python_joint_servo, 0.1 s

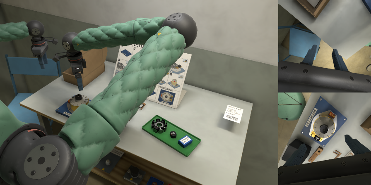R joints 112 16 -108 113 -75 72 135, 603 126 176, 0 0 -100, 69 72 0, 110. L joints 92 71 -90 113 91 -91 -21, 685 434 152, 0 0 -100, -90 -44 0, 44. Torso joints 602. Base. Camera -133 -546 818, 73 34 -59, 43 -90 2
right.servo_j([1.949, 0.279, -1.883, 1.972, -1.315, 1.249, 2.365])
right.gripper.move(0.110)
left.servo_j([1.599, 1.235, -1.573, 1.981, 1.581, -1.588, -0.367])
left.gripper.move(0.044)
torso.move(0.602)
base.move(0.000, 0.000, 0.000)

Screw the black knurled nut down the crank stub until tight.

right.servo_j([1.983, 0.300, -1.857, 1.955, -1.264, 1.286, 2.324])
left.servo_j([1.599, 1.234, -1.572, 1.979, 1.582, -1.589, -0.368])
torso.move(0.601)
